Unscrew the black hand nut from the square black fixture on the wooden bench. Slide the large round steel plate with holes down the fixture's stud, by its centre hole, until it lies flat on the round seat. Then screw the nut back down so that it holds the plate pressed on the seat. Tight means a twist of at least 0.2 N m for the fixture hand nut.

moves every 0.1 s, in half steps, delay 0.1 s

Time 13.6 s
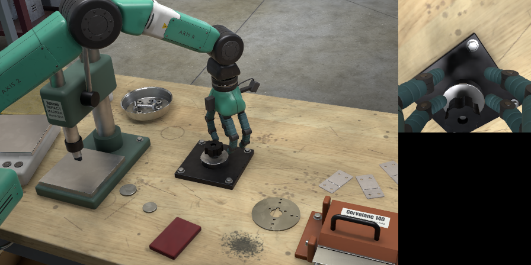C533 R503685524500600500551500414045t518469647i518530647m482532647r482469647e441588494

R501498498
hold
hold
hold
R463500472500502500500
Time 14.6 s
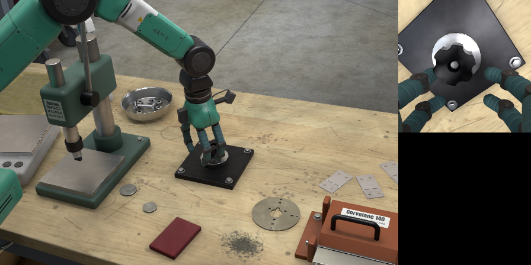C533 R485684513501600500548500412049t519466647i518531647m482531647r482469647e434573489

R548500573499506502500t500502500
R585500561r500499500
R593500521500504500500t500499500i500492499
R581500488501506498500m500492499
R513502456500506500500i500499500m500493499
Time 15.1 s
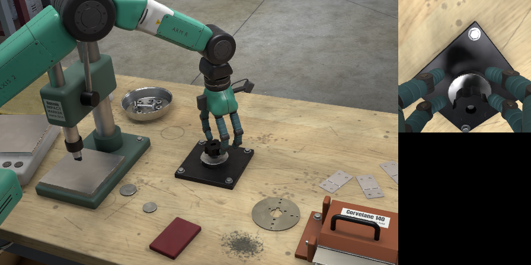C533 R500684524500600500543500410046t518469647i518531647m482534647r482469647e439585495

R444498443501506498500m500498500
R398496447500504500500
R395498460500504500500r500511499
R439500506499504502500
R496498552500506500500t499507499r500502500
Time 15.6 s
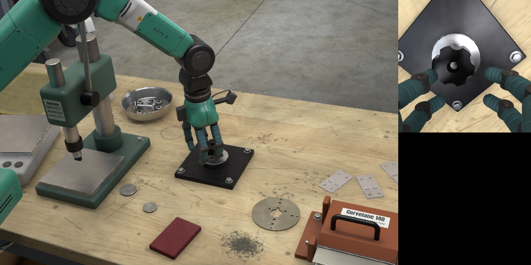C533 R485684514500600500538500408049t519466647i518531647m482531647r482468647e434573489

R553500569499506502500t500502500
R588502551499506502500
R595502511500504500500i500492499
R579502479501504498500m500492499
R509502456501504498500i500499500m500493499
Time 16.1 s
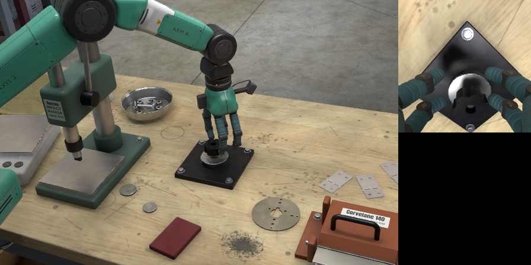C533 R500684523500600499534499406046t518469647i518531647m482534647r482469647e439585494

R438498451503504499500m500498500
R392496457500504500500
R392498469500506500500r500511499
R440500512499506502500t499504499r500505499
R500500552499504502500t499506499
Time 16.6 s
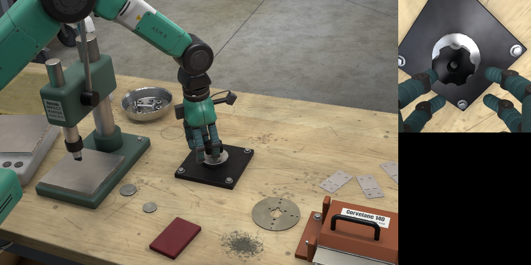C533 R484684515500600501529500404048t519467647i518531647m482531647r482469647e433573489

R560502562499504502500t500502500r500499500
R594502543500506500500r500499500
R596500502500506500500t500499500i500491499
R575500472501504498500i500496499m500492499
R503502454500504500500i500499500m500493499
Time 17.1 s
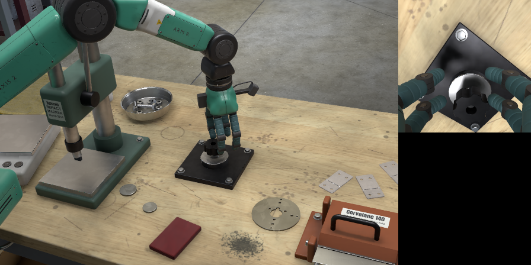C533 R501683522500600499524499403045t518469647i518531647m482534647r482469647e439585494

R434498455501504498500m500498499
R390496468500506500500i500501500
R390498482500506500500m500501500r500512499
R439500518499504502500t499506499
R504498553500504500500t500507499r500502500
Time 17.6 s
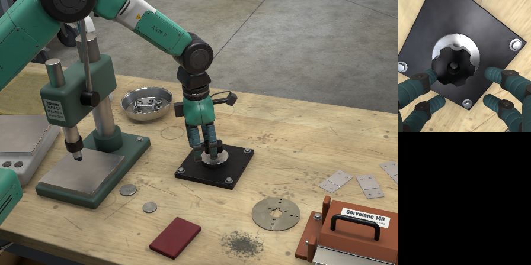C533 R484683515500600500519500402049t518466647i518531647m482531646r482469647e433573490

R566502556499504502500t500502500
R598502532499506502500r500499500
R595502492502506501500t500499500i500491499
R579500465i500496500m500491500
R543502466501502498500i500499500
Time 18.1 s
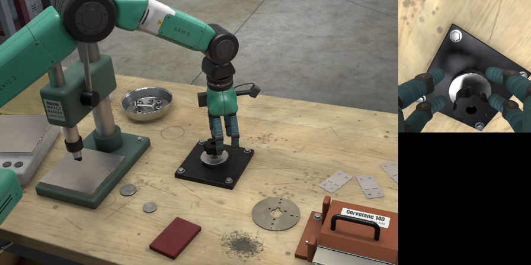C533 R501683521499600500514500401046t518469647i518531647m482534647r482469647e439585494

R515498484m500498500
hold
hold
hold
R455500488500502500500
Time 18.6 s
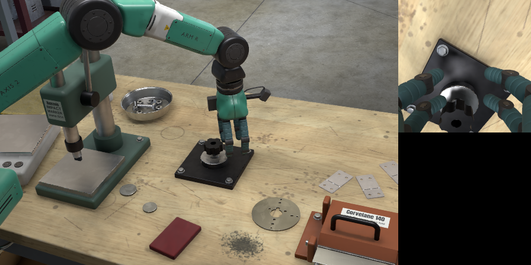C533 R505683518500600500514500401046t518469647i518531647m482531647r482469647e442587491

R411500479500504500500
R383498483500506500500
R391500492499506502500r500511499
R443502523498506503500t499506499
R510500551499506502500t499507499r500502500
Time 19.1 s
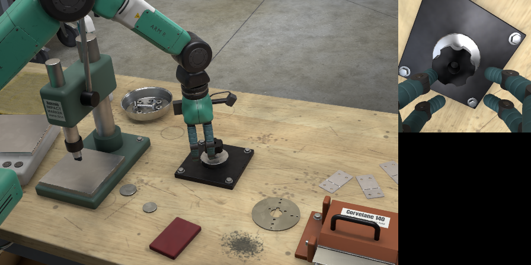C533 R483683516500600500509500400049t519466647i518531647m482531647r482469647e433572490

R572500548t500502500
R600500521500504500500r500499500
R597500481503506499500t500499500i500491499
R570500457501506498500m500492499
R495502456500506500500i500499500m500493499
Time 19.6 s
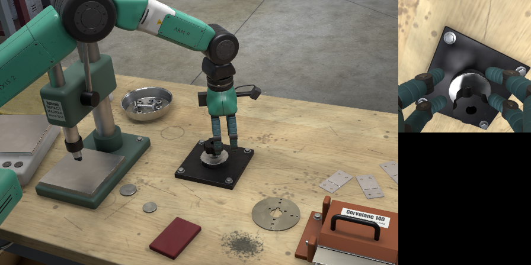C533 R501683520500600500504500400046t518469647i518531647m482534647r482469647e439584493

R426498472501506498500m500498500
R387496492500504500500
R388498505500504500500r500511499
R446502530499504502500
R516500550499506502500t500506500r500502500
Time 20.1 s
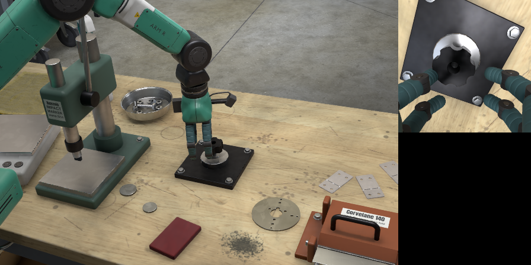C533 R483683517500600500498500400049t518466647i518531647m482531647r482469647e432572491

R576502541499506502500t500502500
R602502510500506500500r500499500
R594500472501504498500i500491499
R563500450501504498500t500499500m500492499
R489502458500506500500i500499500m500493499
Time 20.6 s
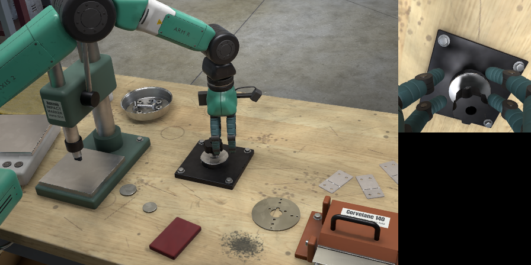C533 R501683519500600500493500400046t518470647i518531647m482534647r482469647e440584493

R423498480501506498500m500498500
R385496505500506500500
R390498516500504500500r500511499
R450500534499504502500t499506499
R522498547499506502500t499508499r500502500
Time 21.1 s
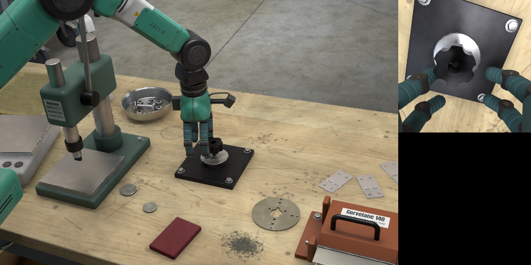C533 R483683518501600500488500401049t519466647i518531647m482531647r482468647e432572491

R578502533499506502500t500502500
R602502501502506501500
R588500461503504499500i500491499
R558500442502504497500m500491499
R485502460500506500500i500499500m500493499
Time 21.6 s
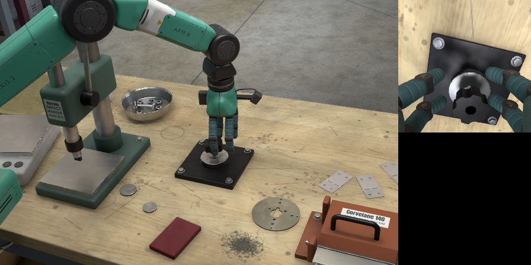C533 R501682518500600500483500401046t518469647i518531647m482534647r482469647e440584492

R421496490500506500500m500498500
R385496517500504500500r500502500
R393498527498504499500r500511499
R455500540499506502500r500505499
R528500546499506502500t499505499r500501500
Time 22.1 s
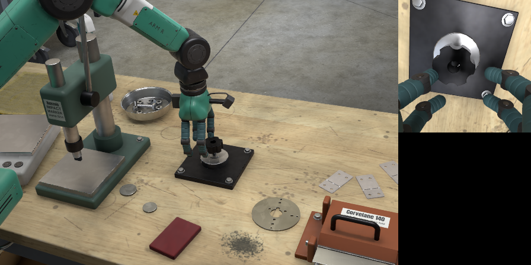C533 R483682519501600500478500403048t519467647i518531647m482531647r482469647e432572491

R582502524499506502500
R602502489500506500500r500499500
R585500452503504499500i500491499
R560500436502504497500t500499500m500492499
R528502452i500499500m500493499
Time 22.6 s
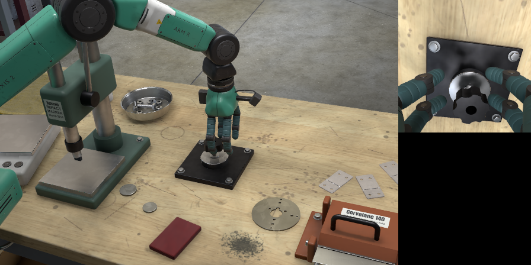C533 R501682518500600500472500404046t518470646i518531647m482534647r482469647e440583492

Rm500498499
R499498497500500500500
hold
R500500500m500501500
R475500506
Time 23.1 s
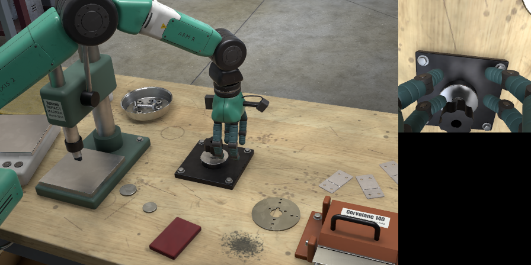C533 R503682513500600500472500404046t518469646i518531647m482530646r482469647e441584488

R432500514500504500500
R400498524500506500500
R383500535499506502500r500507499
R428498542500506500500r500510499
R495500544499506502500t500510499r500503500
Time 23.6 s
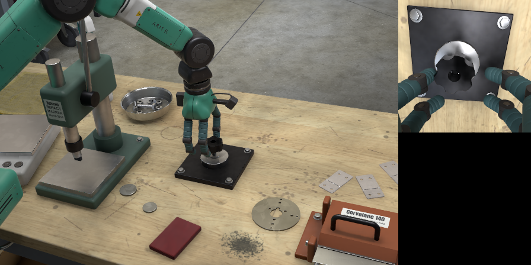C533 R484682520501600500468500405052t518463647i518531647m482531646r482468647e433573491

R564498529499506502500
R598502496501506503500t500501500r500499500
R594500460503506499500i500492499
R565502432501504498500i500490499
R510502443501506498500i500497500m500492500
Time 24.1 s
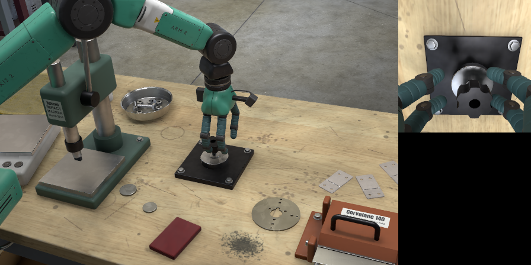C533 R500682519500600500462500407046t518470647i518532647m482536647r482469646e439582492

R447500483500506500500m500496500
R403496526500506500500i500501500m500499500
R391498549498504499500
R432498551500506500500r500507499
R500500545499506502500t499509499r500502500
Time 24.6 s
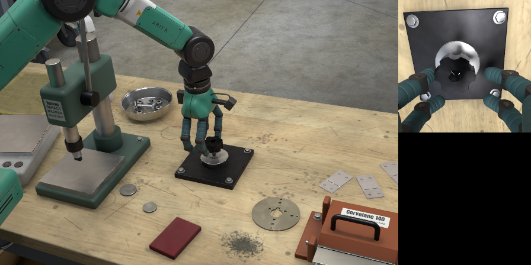C533 R485682520501600500457501410052t519463647i518531647m482531647r482468647e432573491

R566500523499506502500
R597504486499506502500t500501500
R588500451503506499500i500492499
R557500425503506499500t500499500i500490499
R504500441501506498500i500497500m500492499
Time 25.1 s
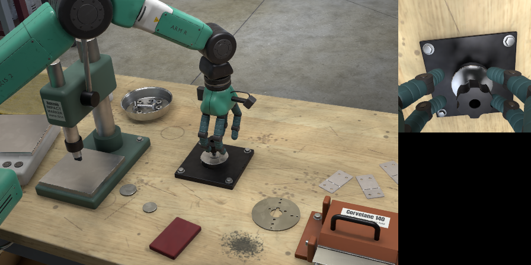C533 R500681518500600500452500412046t518470647i518532646m482536647r482469647e439582492

R444500491
R407498538498504499500i500501500m500499500
R395500561499506502500
R439500558499506502500t500501500r500507499
R505502544499506502500t500509499r500502500
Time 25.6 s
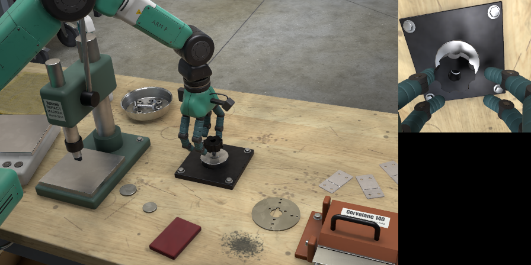C533 R485681521500600500447500415052t518463647i518531646m482531646r482468647e432573492

R569500515500506500500
R594502475502506501500t500501500
R582500441503506499500t500499500i500492500
R549500420501506498500i500490500
R498500444500506500500i500497500m500493499
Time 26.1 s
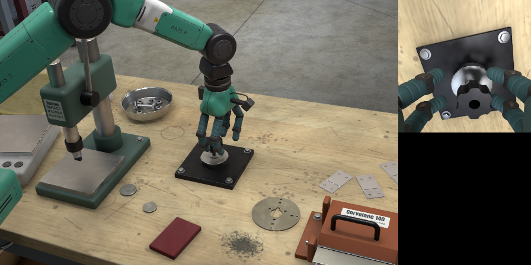C533 R499681517500600500442500418047t519469647i518532647m482535647r482469647e439581491

R442498499500506500500
R436498537i500501500m500499500
R468500543
R502500527r500508499
R510500514r500504499
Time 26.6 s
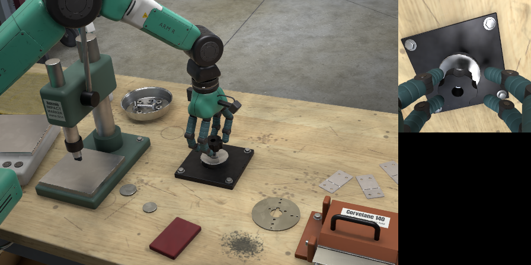C533 R492681518500600500439500421046t519469647i518531647m482531646r482468647e435576491

R504500505500500500500r500501500
hold
hold
hold
hold
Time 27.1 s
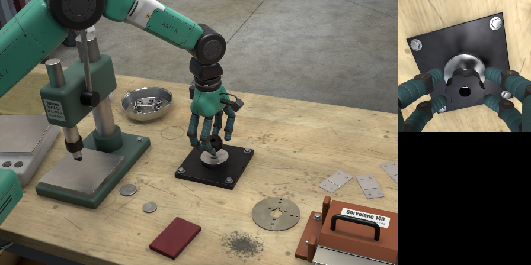C533 R493681519500600500439500420046t519469647i518531647m482531647r482469647e436577492

R498500499500488500500t500512500i500488500m500488500r500512500
R500500500500476500500
R500500500500478500500t500505500i500495500m500495500r500504500
R500500500500484500500t500507497i500488496m500488496r500513495
R500500500500478500500t500517492i500473487m500474488r500529487
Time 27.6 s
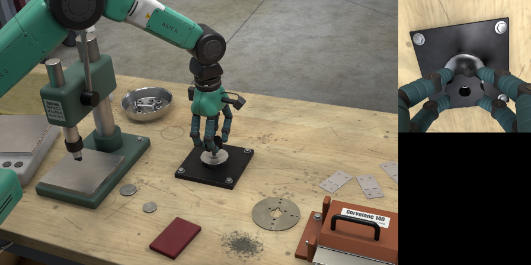C533 R493681519500600500450500413028t519478647i518523647m482522647r482476647e436577492

R500498500500464500500t500528486i500459476m500461477r500542476
R500498500500438500500t500521490i500465481m500469483r500536481
R500496500500414500500t499517493i500469485m500474487r500532485
R500496500500396500500
R500496500500390500500
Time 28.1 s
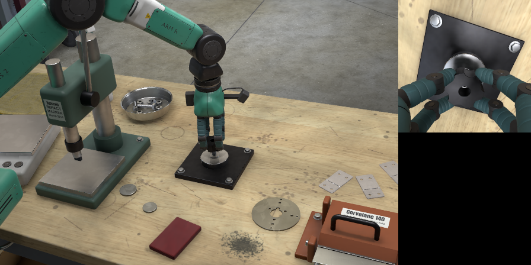C533 R492681519500600500499500400020t519483644i518520645m482516644r482480645e436577492

R500496500500386500500t499518492i500467483m500472486r500534483
R500496500500386500500t500521489i500463479m500468482r500538479
R500496500500386500500t500524487i500459476m500464479r500541475
R500496500500386500500t499526486i500458474m500462477r500543473
R500496500500386500500t499525486
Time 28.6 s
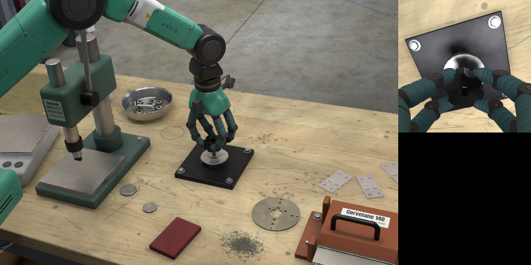C533 R492681519500600500584500446019t519484644i518519645m482516644r482480645e436577492

R500496500500386500500m500463477
R500496500500386500500
R500494500500386500500
R500494500500388500500
R500494500500386500500
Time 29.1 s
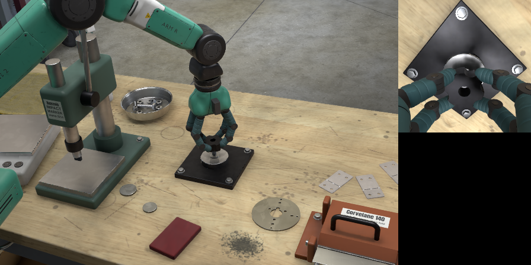C533 R493681519500600500590500543019t519484644i518519645m482516644r482480645e435577492

R500494500500386500500
R500494500500386500500
R500494500500386500500
R501494498500386500500
R501494498500386500500
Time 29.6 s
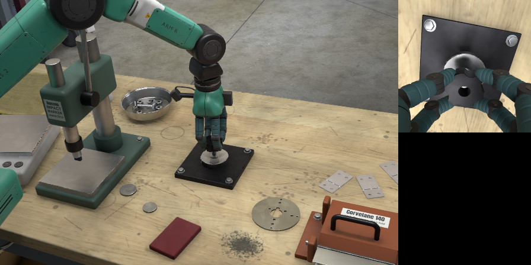C533 R493681520500600500512500599019t519484644i518519645m482516644r482480645e435577492

R501494498500386500500
R501494498500386500500
R501494498500386500500
R501494498500388500500
R501494498500386500500
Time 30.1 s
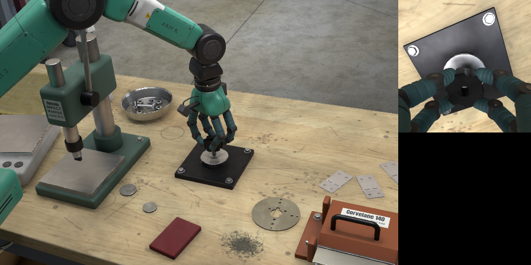C533 R492681520500600500422500563019t519484644i518519645m482516644r482481645e436577492

R501494498500386500500
R501494498500394500500
R501490498500432500500
R501488498500472500500
R501486498
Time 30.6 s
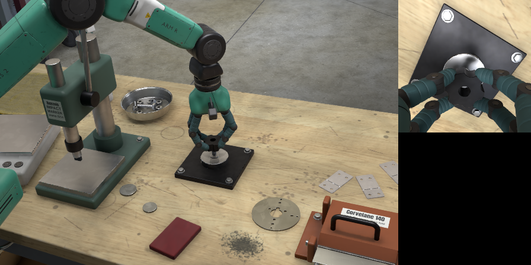C533 R492681520500600500401500487019t519484644i518519645m482516644r482481645e435577492

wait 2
R501492498t499513495i500476490m500479491r500524490
R501496498t500501500i500499500m500499500r500501500
Rt500498500i500502500m500502500r500498500
Rt500496500i500503500m500503500r500496500
R500500500500500500500t500490500i500508500m500510500r500492500
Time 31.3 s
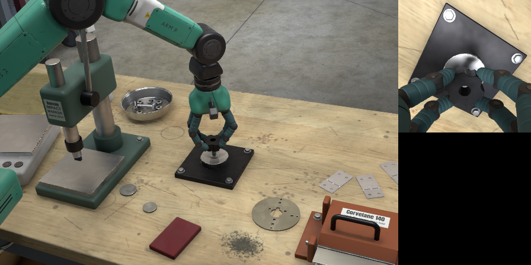C533 R493681520500600500401500486023t519483645i518522646m482518645r482479646e435577492

Rt499487501i500509500m500512500r500490500
R498500499t499490502i500509500m500514501r500493501
Ri500503500m500508501
R498502499500508500500m500502501
R500502500500542500500
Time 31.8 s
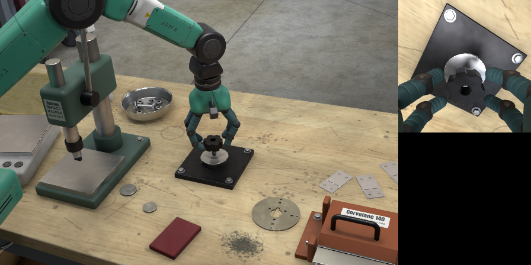C533 R493680519500600500401500486047t519469646i518532646m482532646r482469647e435577492

R500500500500582500500
R500500500500602500500m500499500
R500500500500606500500
R500500500500608500500
R500500500500608500500
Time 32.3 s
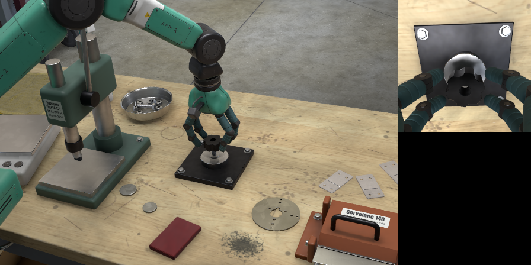C533 R493681519500600500414500551046t518469646i518531646m482531646r482469647e435577492

R500500500500606500500
R500500500500608500500
R500500500500608500500
R500500500500608500500
R500500500500606500500
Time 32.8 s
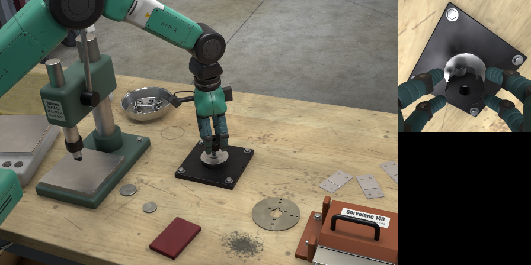C533 R493681519500600500492500600046t518469646i518531646m482531646r482469647e435577492

R500500500500606500500
R500500500500608500500
R500500500500608500500
R500500500500608500500
R500500500500606500500
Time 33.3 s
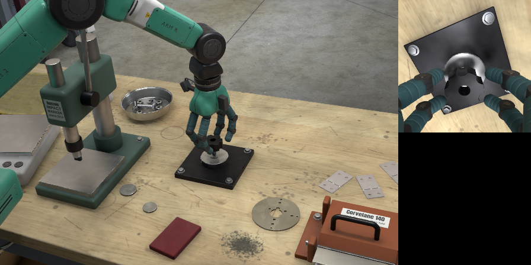C533 R493681519500600500577500564046t518469646i518531646m482531646r482469647e435577492

R500500500501606498500
R500498500501606498500
R500498500500608500500
R500500500500602500500
R500502500500564500500
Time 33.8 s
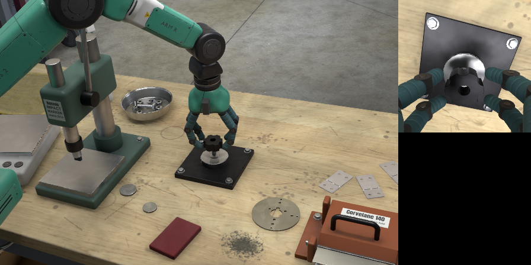C533 R493680519500600500597500474046t518469646i518531646m482531646r482469647e435577492

R500500500500526500500
hold
hold
R500500500500522500500
R500500500500548500500t500506500i500495500m500494500r500506500
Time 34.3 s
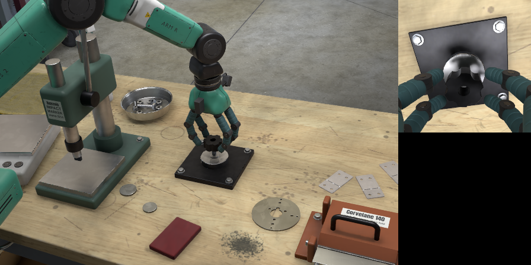C533 R493681519500600500585500448046t518469646i518531646m482531646r482469647e435577492

R500500500500560500500t500512500i500489500m500488500r500512500
R500500500500556500500t500512500i500489500r500512500
R500500500500534500500t500504499i500495499m500495499r500506498
R500500500500508500500t500513494i500479492m500479491r500523490
R500500500500482500500t500520490i500468485m500469485r500533483
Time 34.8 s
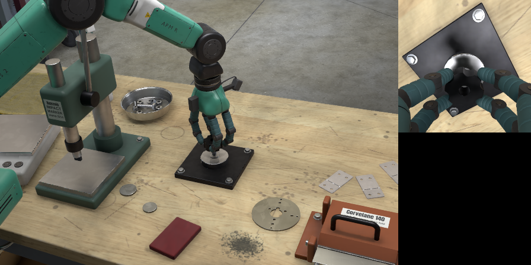C533 R492681519500600500557500418027t518480646i518523646m482521646r482477647e435577492

R500498500500462500500t500516493i500473488m500477489r500529487
R500496500501436498500t500517492i500470485m500475488r500532484
R500496500500414500500i500470486
R500496500500400500500
R500498500500396500500t499518492i500468484m500474487r500534483
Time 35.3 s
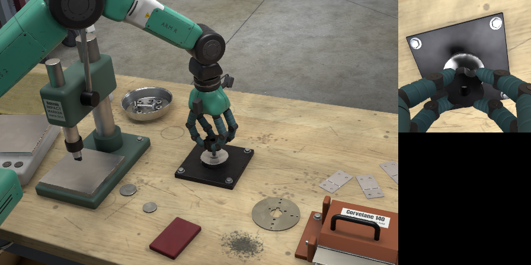C533 R493681519500600500585500448021t519483644i518520645m482516644r482479645e435577492

R500498500500394500500t499521490i500464481m500470484r500538480
R500498500500396500500t499524488i500460477m500466480r500541476
R500498500500396500500t499525486i500458475m500464478r500543474
R500498500500394500500
R500498500500396500500t499524487
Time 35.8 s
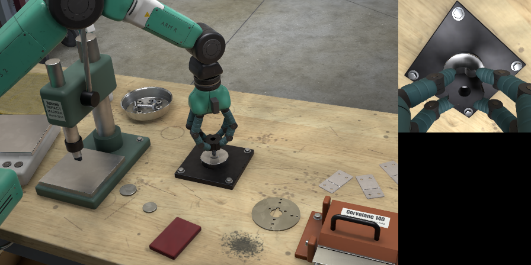C533 R493680519500600500593500538020t519484644i518520645m482515644r482480645e435577492

R500498500500396500500
R500498500500396500500
R500498500500394500500
R500498500500396500500
R500498500500402500500
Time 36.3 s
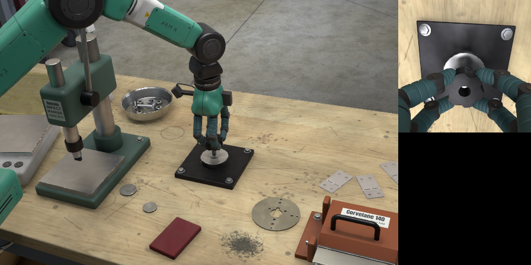C533 R493680520500600500525500597020t519484644i518520645m482515644r482480645e435576491

R500496500500436500500
R500492500500474500500
Rt499522489i500461478m500468482r500540477
Rt499516493i500469484m500475488r500532484
R498498499i500468483r500533483
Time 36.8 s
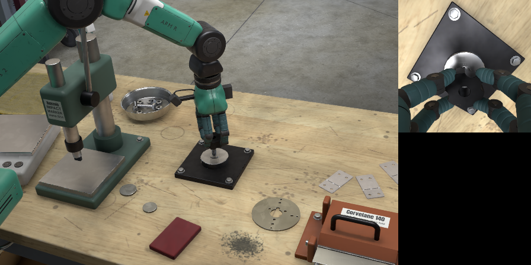C533 R493679520500600501478499598020t519484644i518520645m482516644r482480645e435576491

Rt499520490i501464480m501470484r501537480
Rt499523488i500460476m501466480r500541476
R500496488500514500500t499525487i501458475m501465479r501543474
R497488467500540500500
R494486449500562500500t499524487i501458474
